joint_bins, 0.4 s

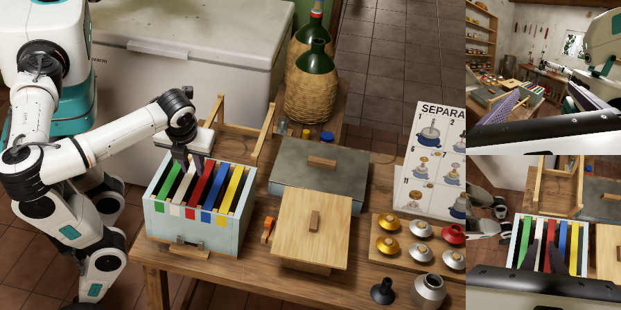R joints 79 93 -71 117 -73 80 -39, 373 -362 970, 16 32 -93, 90 -44 0, 26. L joints 27 62 6 103 -30 86 -27, 360 233 1215, -5 -100 -7, -92 1 40, 128. Torso joints 345. Base. Camera 278 -1282 1822, 15 74 -66, 98 -17 3

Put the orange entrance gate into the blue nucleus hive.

128 117 134 122 112 132 184 58 128 128 128 128 128 128 128 255 128 128 128 128
